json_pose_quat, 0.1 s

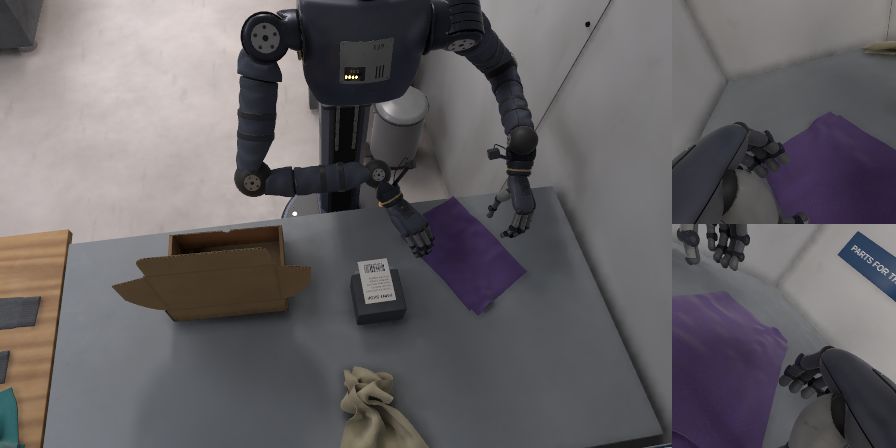R 421 117 41, 28 18 -94, 79 52 34, 69, tips 16 0 124, 21 84 125, 4 85 125, -13 85 122, -28 87 109. L 422 329 93, 20 -35 -91, -96 -26 -11, 52, tips 15 -13 124, 21 -81 125, 4 -80 125, -12 -80 122, -28 -83 109. Base. Camera 986 -212 1196, -49 9 -87, 14 99 3
{"right": {"position": [0.421, 0.117, 0.041], "rotation": [0.083, 0.469, 0.866, 0.149], "gripper": 0.069, "thumb": [0.016, 0.000, 0.124], "index": [0.021, 0.084, 0.125], "middle": [0.004, 0.085, 0.125], "ring": [-0.013, 0.085, 0.122], "little": [-0.028, 0.087, 0.109]}, "left": {"position": [0.422, 0.329, 0.093], "rotation": [0.079, 0.771, -0.603, 0.191], "gripper": 0.052, "thumb": [0.015, -0.013, 0.124], "index": [0.021, -0.081, 0.125], "middle": [0.004, -0.080, 0.125], "ring": [-0.012, -0.080, 0.122], "little": [-0.028, -0.083, 0.109]}, "base": [0.000, 0.000, 0.000]}

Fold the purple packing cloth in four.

{"right": {"position": [0.431, 0.128, 0.053], "rotation": [0.071, 0.471, 0.870, 0.127], "gripper": 0.062, "thumb": [0.015, 0.008, 0.124]}, "left": {"position": [0.422, 0.329, 0.092], "ring": [-0.012, -0.081, 0.122]}}
